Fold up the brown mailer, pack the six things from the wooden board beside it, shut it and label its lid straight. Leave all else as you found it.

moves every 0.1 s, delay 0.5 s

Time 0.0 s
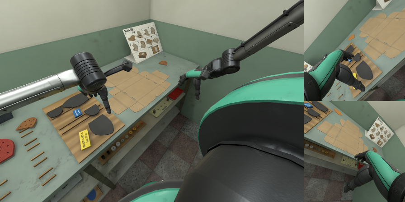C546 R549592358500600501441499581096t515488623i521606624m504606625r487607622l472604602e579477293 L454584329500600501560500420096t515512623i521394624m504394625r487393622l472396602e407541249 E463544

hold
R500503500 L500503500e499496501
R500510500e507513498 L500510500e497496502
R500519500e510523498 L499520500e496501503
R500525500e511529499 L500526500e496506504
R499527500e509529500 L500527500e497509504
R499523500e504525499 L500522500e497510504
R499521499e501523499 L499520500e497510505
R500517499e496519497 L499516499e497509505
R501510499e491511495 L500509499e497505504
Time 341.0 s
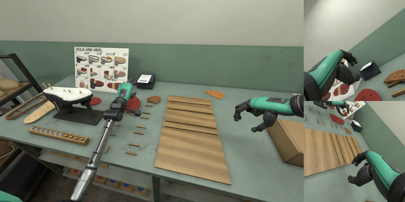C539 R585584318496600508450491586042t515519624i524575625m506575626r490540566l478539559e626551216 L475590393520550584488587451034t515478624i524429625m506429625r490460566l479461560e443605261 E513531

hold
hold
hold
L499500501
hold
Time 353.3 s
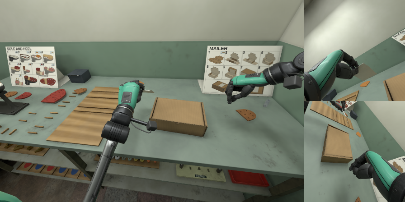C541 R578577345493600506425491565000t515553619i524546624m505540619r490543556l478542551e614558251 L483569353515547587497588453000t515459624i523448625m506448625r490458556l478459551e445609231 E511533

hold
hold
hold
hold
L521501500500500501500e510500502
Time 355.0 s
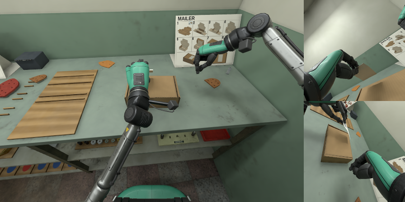C549 R554574359492600504414491550000t515553619i524546624m505540619r490543556l478542551e607555274 L497570349495547588503588453000t515459624i523448625m507448625r490457556l478459551e451605236 E500541

R449506508501499500500 L501515492e482499505
R450509507 L500516491e481498506
R451513505 L500517492e482498506
R453517502 L500515493e488498502
R457520501 L500513494
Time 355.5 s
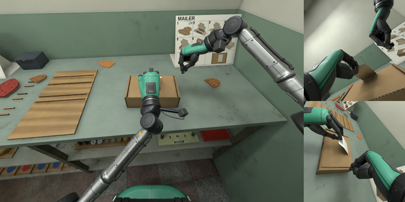C549 R533576362493600504414492550000t515553619i524546624m505540619r490543556l478542551e596557283 L502578348495546588502589454000t515459624i523448625m507448625r490457556l478459551e444605238 E500541

R473520500 L500508495
R490519499 L500503498
R500517500
R501515500
R500509499
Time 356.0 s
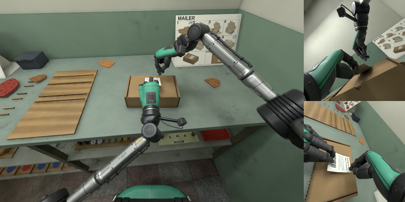C549 R508583365493600504413492549000t515553619i524546624m505540619r490543556l478542551e581559289 L502586344495546588502589454000t515459624i523448625m507448625r490457556l478459551e437604240 E500541

R500506499
hold
hold
hold
hold
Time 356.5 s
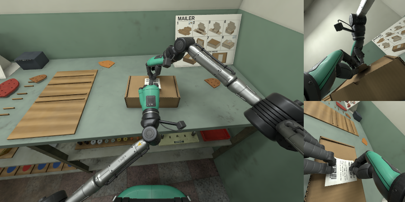C549 R503591366492600505413491549000t515553619i524546624m505540619r490543556l478542551e579562289 L502588344495547588502589454000t515459624i523448625m507448625r490457556l478459551e437604240 E500541

hold
L501500501
hold
Lt502491496
hold
hold
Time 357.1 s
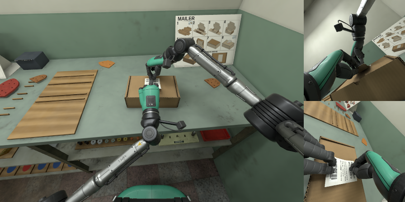C549 R503591366492600505413491549000t515553619i524545624m505540619r490543556l478542551e579562289 L502588344495547588502589454000t515459624i523448625m507448625r490457556l478459551e437604240 E500541

Lt501495498i500502499m500502499
Lt500500501i500499500m500500501
Lt500501500m500499500
Lt500501500i500498500m500498500
Lt500502500i500497500m500497500
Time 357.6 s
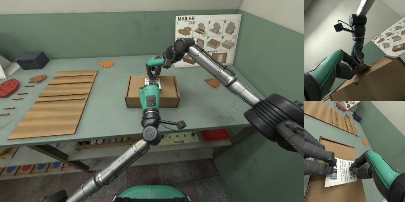C549 R503591366492600505413491549000t515553619i524545623m505540619r490543556l478542551e579562289 L502588344495547588502589454000t515460624i523449625m507448625r490457556l478459551e437604240 E500541

Lt500503500i500497500m500497500
Lt501510500i500491500m500491500r500501502l500500502
Lt501512500i500490501m500490500r500502506l500501503
Lt501512500r500501505l501502506
hold
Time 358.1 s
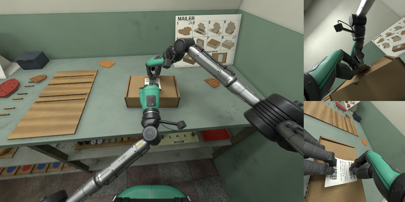C549 R503591366492600505413491549000t515553619i524545624m505540619r490543556l478542551e579562289 L502588344495547588502589454000t514461624i523447625m507447625r490457556l478459551e437604240 E500541

Lt501504499r500500502l500500503
Lt501502500i500499500r500500502l500500502
Lt501501500r500500502
Lt501500500r500500502
Lt501499500l500500501
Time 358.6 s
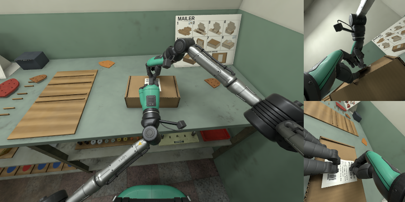C549 R503591366492600505413491549000t515553619i524545624m505540619r490543556l478542551e579562289 L502588344495547588502589454024t515475624i523436626m507436625r490459561l479460556e437604240 E500541

Lt501498500
Lt501497501r500501501l501500501
R501506499 L498497490499500500500
R501507499 L496493472t501497500r500501501
L484490471495502500500
L465488492490504499500e471496489
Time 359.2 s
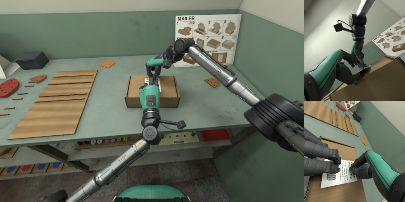C549 R503591366492600505413491549000t515553619i524545624m505540619r490543556l478542551e579562289 L502588344495546588502589454026t515476624i523435626m507435625r490459565l478461559e437604240 E500541

L453493516489504499500t499499500e464491502
L452502529492503499500t499500500
L464512525496501500500
L482521514
L496520504
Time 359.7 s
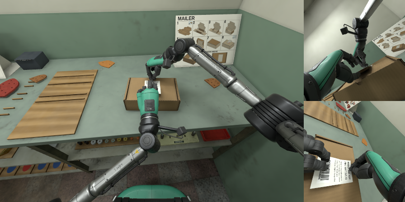C549 R503591366492600505413490549000t515553619i524546624m505540619r490543556l478542551e579562289 L498585336496551586501586449022t516472624i523435626m507435625r490460566l479461559e430604234 E500541

L501511500
hold
L500504502t499508502
L500504502t500510503
R501507503 L500506502t499512503
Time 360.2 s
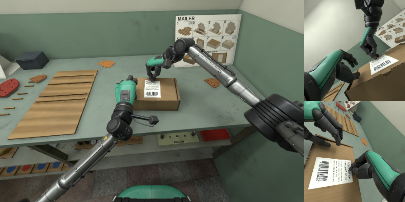C549 R503591366492600505413490549000t515553619i524545623m505540619r490543556l478542551e579562289 L481590345500559581500581441019t515469624i523435626m507435625r490460566l479461559e420601234 E500541

R501506506 L500509502t499513503
R501505501 L500510503t499515503
R501505487 Lt499518503
R501506474 Lt499521503
R502506468 Lt499523503
R501506468499500500500 Lt499525504
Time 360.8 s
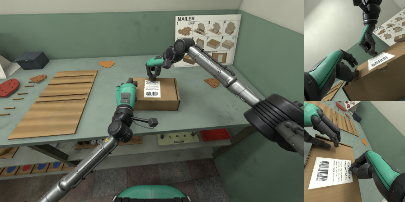C549 R502591366492600505413491549000t515553619i524545623m505540619r490543556l478542551e578562290 L481591345500558581500581442014t515464623i523435626m507435625r490460566l479461559e420601234 E500541

R501506468 Lt499527504
R501506468e519504487 Lt499528504
R501506467 Lt499530503
R500499474 L501503501t499531503
R500487486 L501491501t499533503
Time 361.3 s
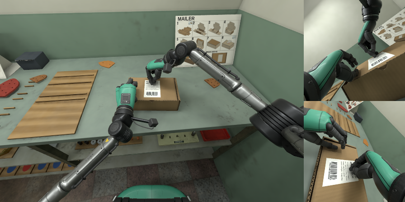C549 R503591357492600506413490549000t515553619i524545624m505540619r490543556l478542551e586565285 L481591345500558581500581442012t516462622i523435626m507435625r490460566l479461559e420601234 E500541

R500481497 L500487501t499532502
R500486501 L500492500t499527501
Lt499518500
Lt498512500
Lt498509500
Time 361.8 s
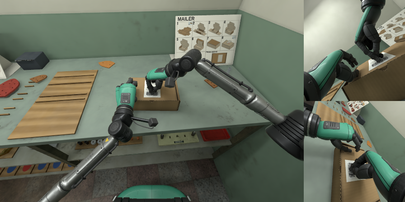C549 R503591342492600505414491549000t515553619i524546624m505540619r490543556l478542551e593566280 L481590345500558581500581442018t515468623i523435626m507435625r490460566l479461559e420601234 E500541

R508493502t504519488i495489494m500497498r500500501l500500501 L497494500t499514498i500492499m499492500
R521479505t501498499i499504499m501512503r500499504l501499503 L492478500500500500500t499518498i500489500m499488501e492495509
R535472508500501500500t500473505i500524502m501527506r500498508l501498507 L480471502502499500500m500490500
R543478509500504500500t500467506i501529502m501531506r500499505l501499504 L466479503504499499500t500493500
R548488509499506500500t499464507i501521502m501529508 L455492504504499499500t501485500
